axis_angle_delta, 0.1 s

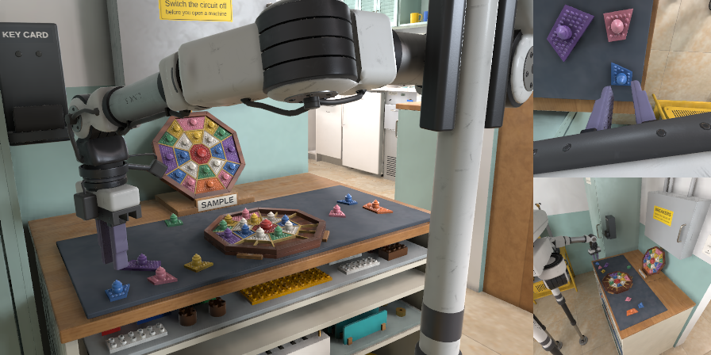R 401 549 73, 0 0 -100, -87 -50 0, 25. Base. Camera -309 513 365, 93 -29 -24, -30 -95 -3

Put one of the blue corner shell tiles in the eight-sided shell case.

position: 0.0 0.0 -1.1; rotation: 0.96 0.25 0.13 0.2
base: 0.0 0.0 0.0
